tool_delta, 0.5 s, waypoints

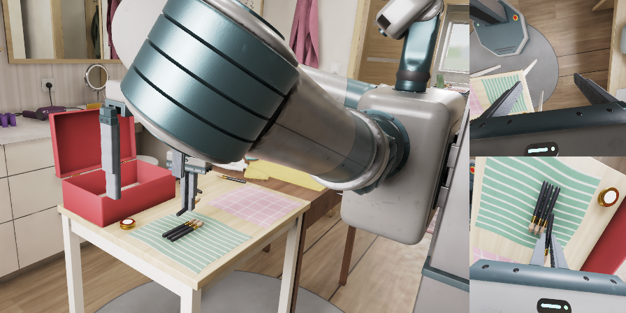R -109 479 1015, 1 100 0, -92 1 40, 12. L -131 231 581, -1 100 0, -60 -1 -80, 128. Base. Camera 534, 2 30 95, 100 -7 0

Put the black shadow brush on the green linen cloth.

R562486521500501526488 L500500500500500500500 B500500500
